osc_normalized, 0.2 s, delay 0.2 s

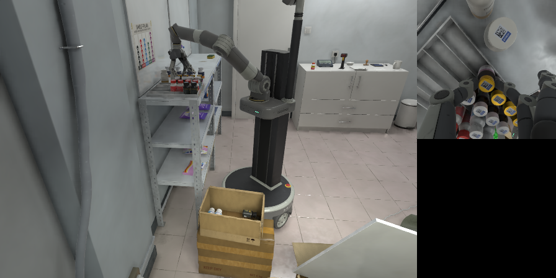R 426 -416 1177, -1 0 -100, -100 -7 1, 30, tips 0 -28 176, 30 111 168, 0 26 178, -30 111 168. Base. Camera 1325 1140 1577, -53 -72 -46, -80 60 -3

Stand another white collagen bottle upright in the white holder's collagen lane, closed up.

[0.000, 0.000, 0.000, 0.000, 0.000, 0.000, 0.54, 0.000, -0.033, 0.004, 0.000, 0.000, 0.000, 0.000, 0.040, 0.004, 0.000, -0.010, 0.010, 0.000, 0.000, 0.000]
